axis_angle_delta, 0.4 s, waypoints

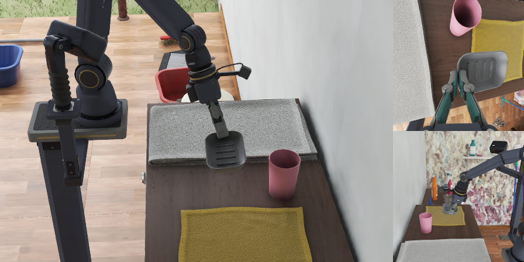R 425 -254 1107, 29 -27 -92, -4 -96 27, 3. Camera 305 -1432 1970, 4 81 -59, 100 -5 0

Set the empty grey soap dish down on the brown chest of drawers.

position: -3.1 -0.8 -8.0; rotation: -0.68 0.57 -0.46 10.0; gripper: 0.0
